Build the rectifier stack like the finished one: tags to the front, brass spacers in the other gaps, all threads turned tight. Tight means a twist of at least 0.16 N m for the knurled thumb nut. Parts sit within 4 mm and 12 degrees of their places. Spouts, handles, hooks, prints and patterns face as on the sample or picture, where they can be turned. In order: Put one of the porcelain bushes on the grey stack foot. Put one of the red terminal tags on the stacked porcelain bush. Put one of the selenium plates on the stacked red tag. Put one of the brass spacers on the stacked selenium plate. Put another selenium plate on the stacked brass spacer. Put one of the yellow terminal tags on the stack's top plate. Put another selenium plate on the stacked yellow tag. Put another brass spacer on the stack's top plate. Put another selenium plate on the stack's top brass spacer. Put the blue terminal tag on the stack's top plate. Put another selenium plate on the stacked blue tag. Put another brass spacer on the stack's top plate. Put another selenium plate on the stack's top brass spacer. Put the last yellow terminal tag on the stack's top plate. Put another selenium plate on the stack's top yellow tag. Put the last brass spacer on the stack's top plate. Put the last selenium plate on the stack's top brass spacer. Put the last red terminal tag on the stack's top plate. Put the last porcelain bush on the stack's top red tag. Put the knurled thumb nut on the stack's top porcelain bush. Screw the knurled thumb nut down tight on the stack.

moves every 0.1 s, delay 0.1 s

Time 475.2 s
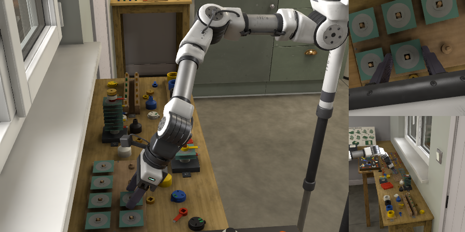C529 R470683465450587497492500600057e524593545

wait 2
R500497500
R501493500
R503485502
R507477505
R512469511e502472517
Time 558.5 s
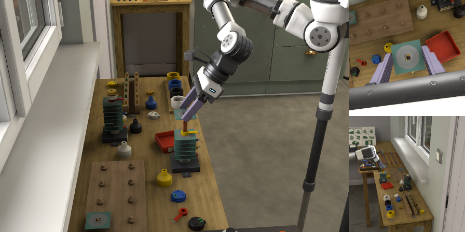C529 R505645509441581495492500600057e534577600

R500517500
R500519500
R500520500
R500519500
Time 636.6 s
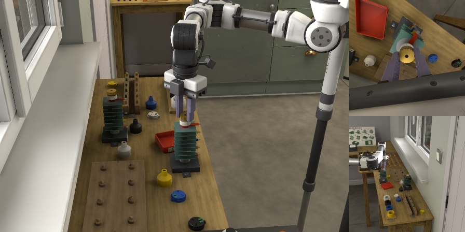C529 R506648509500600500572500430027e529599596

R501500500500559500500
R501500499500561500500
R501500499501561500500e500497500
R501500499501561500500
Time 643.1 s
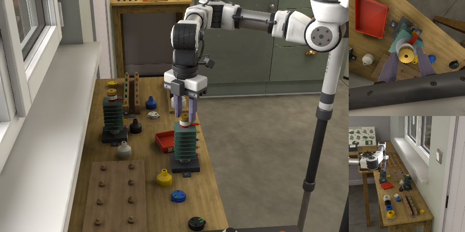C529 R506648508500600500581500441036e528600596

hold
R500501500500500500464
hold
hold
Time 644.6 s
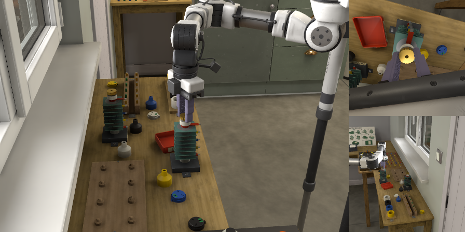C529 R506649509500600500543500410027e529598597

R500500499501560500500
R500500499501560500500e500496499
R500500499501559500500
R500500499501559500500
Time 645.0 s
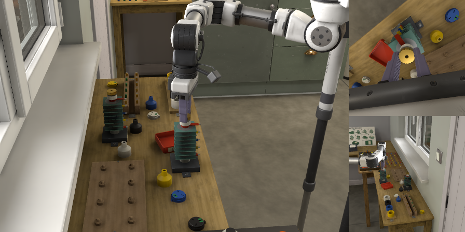C529 R506649509500600500464500407027e529596597

R500500499501560500500
R500500499501560500500
R500500499500560500500
R500500499500559500500
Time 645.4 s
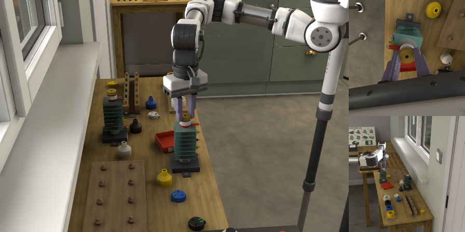C529 R506649509500600500407500463027e529593597

R500500499501559500500e500494498
R500500499501559500500
R500500499501560500500
R500500499500560500500
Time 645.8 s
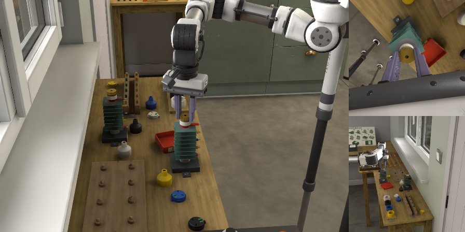C529 R506649509500600500409500542027e530591597

R500500499500560500500
R500500499501559500500
R500500499501559500500e501491498
R500500499501559500500
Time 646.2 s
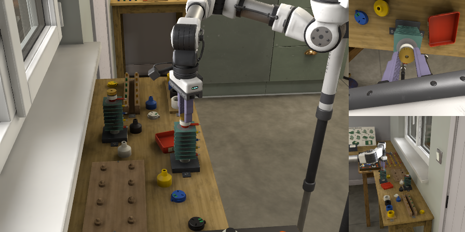C529 R506649509500600500469500595027e530587597

R500500500501559501500
R500500500501559500500
R500500500501560500500
R500500500501558500500
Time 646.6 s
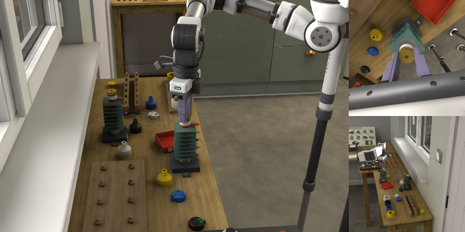C529 R506649509500600500547500588027e531582596

R500500500501551500500e501492497
R500500500501542500500
R500500500500526500500
hold
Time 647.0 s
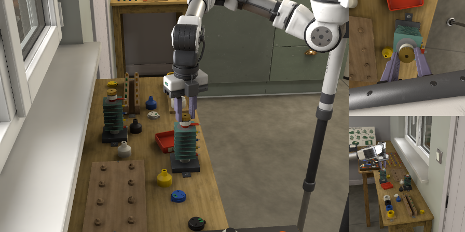C529 R506649508500600500593500538030e532579595

hold
hold
R500500501501501500516
hold
hold
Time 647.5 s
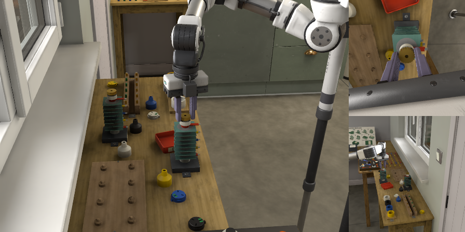C529 R506649508500600500596500529029e532578595

R500500500500501499500
hold
hold
R500497500
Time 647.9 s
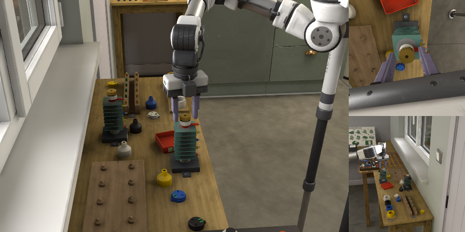C529 R506649509500600500596500528045e532578595

R500491500
R500481500500500500507
R500470500
R500461500500500500506
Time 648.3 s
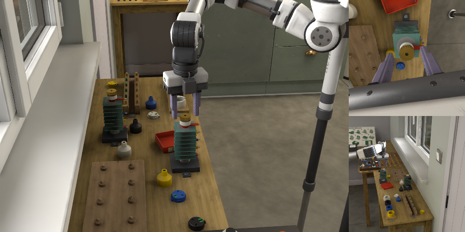C529 R506645509500600500596500528052e532576595

R500458500e506485500
R500464500e503493500
R499475500e501498500
R499486500500500500500e501497500
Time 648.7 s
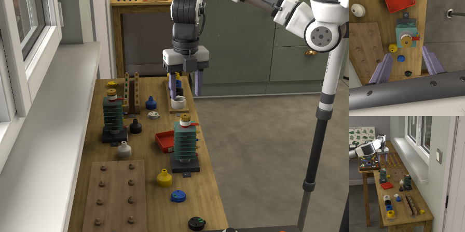C529 R507630508500600500596500528058e535571595

R500494500
R500499500500500500503
R500501500
hold
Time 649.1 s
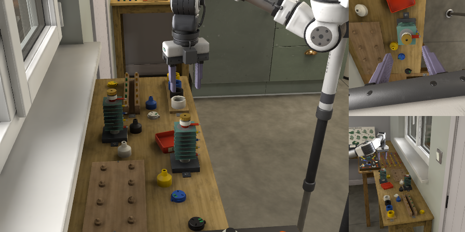C529 R506626509500600500596500528058e535570595

hold
hold
hold
hold
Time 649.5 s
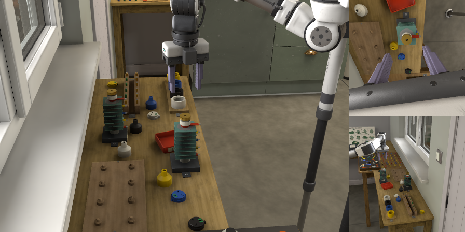C529 R506626508500600500596500528061e535570595

hold
hold
hold
hold
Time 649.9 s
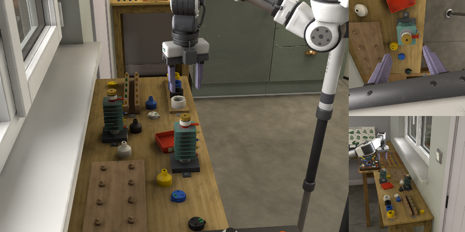C529 R506626508500600500596500528061e535570595

done
